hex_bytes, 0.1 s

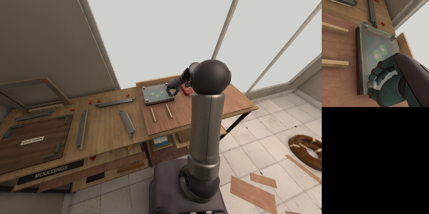R 85 541 568, 1 100 -1, -97 1 26, 11, tips 14 33 124, 24 60 125, 6 59 125, -10 40 61, -21 40 55. Base. Camera 610, 0 77 64, 100 0 0

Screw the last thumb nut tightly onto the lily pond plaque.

80D7F47FD7FE805A64FFF80080080080080080080080080080180B7EE800800800800800800
